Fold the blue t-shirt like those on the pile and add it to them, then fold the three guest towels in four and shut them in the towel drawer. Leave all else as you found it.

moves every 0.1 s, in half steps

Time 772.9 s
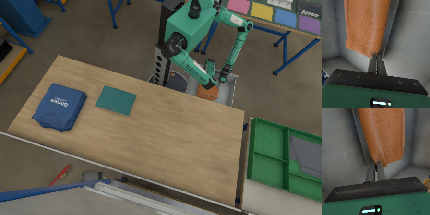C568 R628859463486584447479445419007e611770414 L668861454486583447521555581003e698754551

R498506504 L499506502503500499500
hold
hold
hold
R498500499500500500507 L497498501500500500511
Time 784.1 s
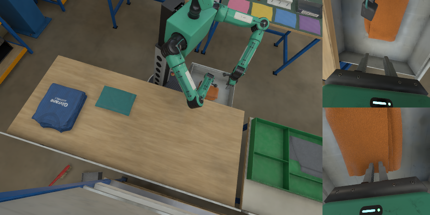C568 R626858445500600500475500403014e582769371 L672823437497599489528511595041e704722518

R496514503
R498508499
R497504496
R497502494
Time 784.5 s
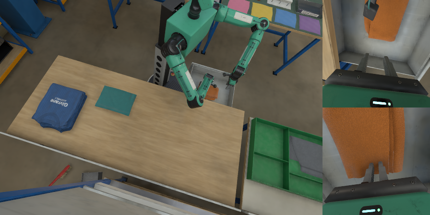C568 R626860445500600500475500403014e582770372 L672823437497599489528511595041e704722518

R494500490
R494500485
R494500485
R495498488
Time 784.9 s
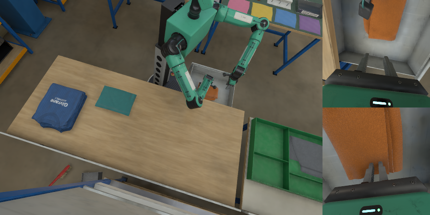C568 R625861442500600500474500403014e580769370 L672823437497599489528511595041e704722518

R495498488
R497500489
R496500491
R497498494
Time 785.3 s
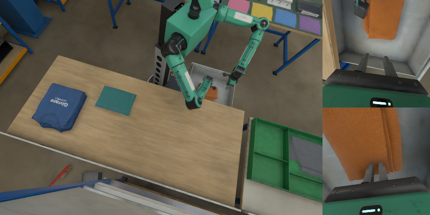C568 R624861439500600500475500403014e579769369 L672823437497599489528511595041e704722518

hold
hold
hold
R499484502500500500503
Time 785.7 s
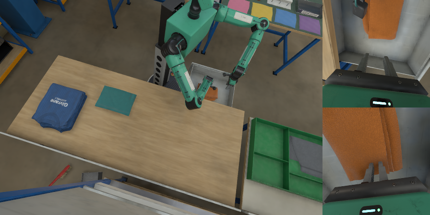C568 R624860439500600500475500403014e579768368 L672823437497599489528511595041e704722518

R499468502500500500508 L499496502
R500450500e506472485 L498490499
R499438497500500500507e508464481 L500486496503502499500
R507428492500502500500e508462481 L508480481505502498500
